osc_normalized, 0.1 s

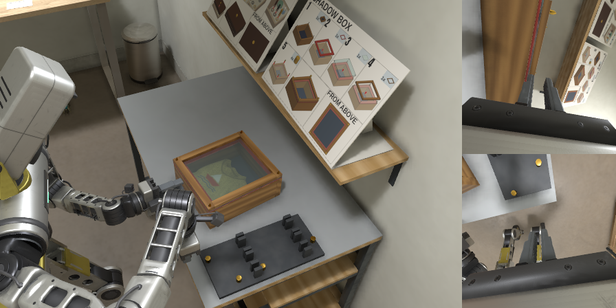R 398 -171 992, 0 0 -100, 13 -99 0, 9. L 436 120 915, 97 26 -4, 3 1 100, 19. Base. Camera 341 -751 1945, 20 67 -72, 96 -28 0

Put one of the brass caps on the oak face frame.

[0.023, 0.032, -0.012, 0.000, 0.000, 0.000, 0.74, -0.004, 0.036, 0.012, 0.000, 0.000, -0.055, 0.70, 0.000, 0.000, 0.000]
